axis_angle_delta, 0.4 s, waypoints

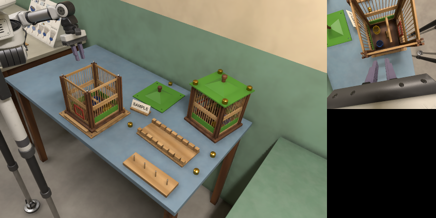R 540 -9 268, 0 -26 -97, -100 1 0, 20. Base. Camera -112 -1016 889, 63 46 -63, 63 -77 7

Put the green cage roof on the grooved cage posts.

position: 0.0 0.0 0.0; rotation: 0.99 0.14 0.07 0.1
base: 6.6 6.7 0.0
